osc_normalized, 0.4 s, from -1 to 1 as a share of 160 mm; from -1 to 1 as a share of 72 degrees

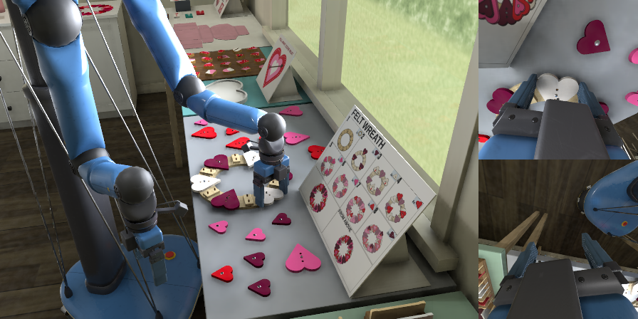R 301 -419 67, 0 0 -100, -72 70 0, 90. L 528 -58 21, 0 0 -100, -64 -77 0, 82. Base. Camera 670 -1087 795, -19 83 -53, 98 19 -4

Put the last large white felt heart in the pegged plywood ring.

[0.000, 0.000, 0.000, 0.000, 0.000, 0.000, -0.92, 0.000, 0.000, 0.000, 0.000, 0.000, 0.000, -0.92, 0.000, 0.000, 0.000]
